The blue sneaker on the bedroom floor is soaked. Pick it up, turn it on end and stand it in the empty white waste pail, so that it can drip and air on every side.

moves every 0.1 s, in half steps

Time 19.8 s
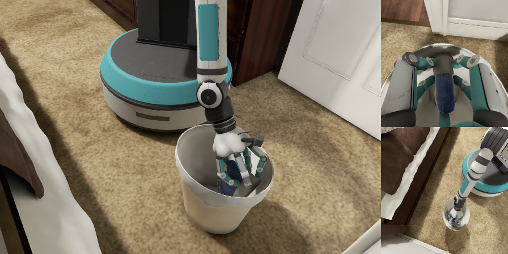C545 R546657362541579455413549507033t500462644i534490644m514521644r494509637l474492644e507517437

Rt499505498
Rt499505498
Rt499504499i493499498m494497498r505493494l509505496
Rt500501499i498500499m498499499r501498498l503501499
Rt500499500i501500500m500501500r500501500l499500500
Rm500501500
Rt500499500i501499500r500500499
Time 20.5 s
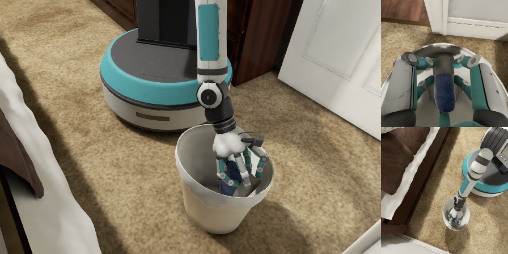C545 R546657362541579455413549507037t500461644i535490645m515522645r492511638l472492645e507518437

Rt500498500i501499500m500501500l500500499
Rt500496500i503498500m501502499r499501498l498499499
Rt500491502i509496501m506509501r492510503l491496501
Rt500487503i512495502m513517501r483523506l481492502
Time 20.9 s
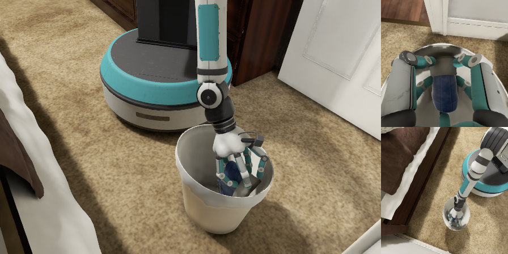C545 R546657362541579455413549507047t500457644i538489645m518526645r488516640l468491645e507518437

Rt500485502i514495502m516521501r477532506l476491501
Rt500486501i513495501m513516501r477532502l482494501
Ri508497500r489516501l491497500
Rt500496500r497503500
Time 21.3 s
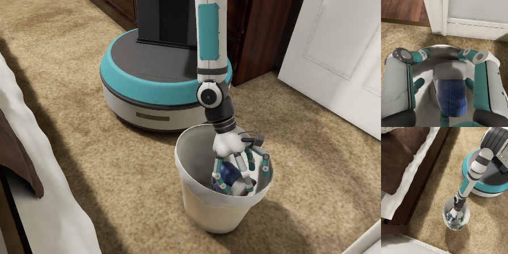C545 R546657362541579455413549507102t500440646i553483647m533546646r464549646l446483646e507517437

Rt500501500m500501500r502497501
Rr502497501
Rt500502500
R497496503t500502500i499500500
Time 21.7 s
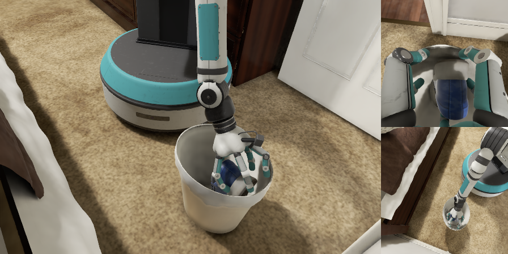C545 R546657362541579454413549507100t500441646i555482646m533547646r466546646l446482646e507517437

R490482512502502501500t500502500
R482466520t500502500
R475444528502502499500i499501500
R469428535502504499500
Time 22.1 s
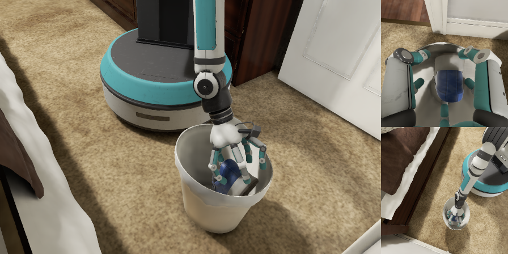C545 R543650366541580455413549508098t500443646i554482646m533547646r466546647l446482646e505509439

R466414538
R466410538500504500500
R472412534
R475422530500502500500
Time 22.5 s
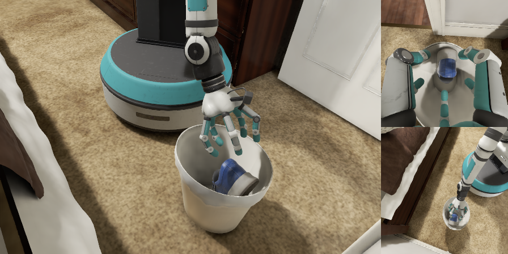C545 R536631373539579454414549511098t500443646i554482646m533547646r466546647l446482646e500490447

R479436523498502499500
R487452517498502499500
R493474509
hold
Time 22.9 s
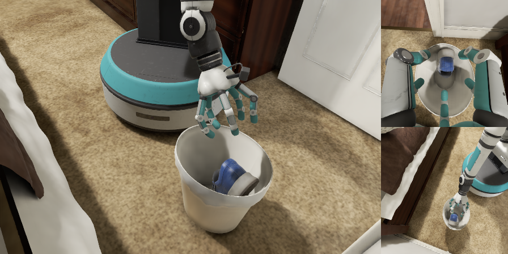C545 R533621377539579452414549512098t500443646i554482646m533547646r466546647l446482646e498481453

hold
hold
hold
hold
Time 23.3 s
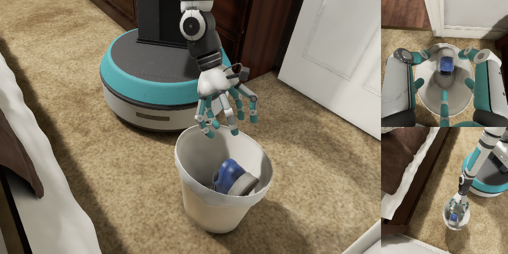C545 R533621377539579453414549512098t500443646i554482646m533547646r466546647l446482646e498481453

hold
hold
hold
hold
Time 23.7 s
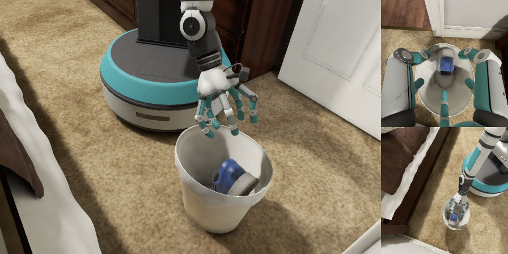C545 R533621377539579453414549512098t500443646i554482646m533547646r466546647l446482646e498481453

done
